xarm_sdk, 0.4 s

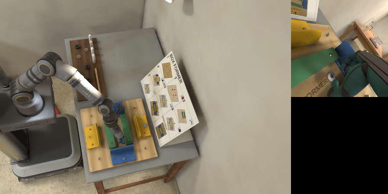R 485 -299 44, 0 0 -100, 30 -95 0, 18, tips 14 18 90, 14 60 92, 5 37 63. Base. Camera 381 -762 1375, 20 44 -88, 96 -25 9
arm.set_servo_cartesian([485.4, -299.1, 44.3, -180.0, 0.2, 17.5])
arm.set_gripper_position(188)
arm.move_thumb(13.9, 18.3, 90.5)
arm.move_index(13.8, 60.4, 91.7)
arm.move_middle(5.5, 36.9, 62.6)
base.move(0.0, 0.0, 0.0)

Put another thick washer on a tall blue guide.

arm.set_servo_cartesian([485.3, -299.0, 38.0, -180.0, 0.2, 17.4])
arm.set_gripper_position(190)
arm.move_thumb(13.9, 18.1, 90.5)
arm.move_index(13.5, 60.4, 91.7)
arm.move_middle(5.5, 36.9, 62.7)
base.move(0.1, 0.2, 0.0)
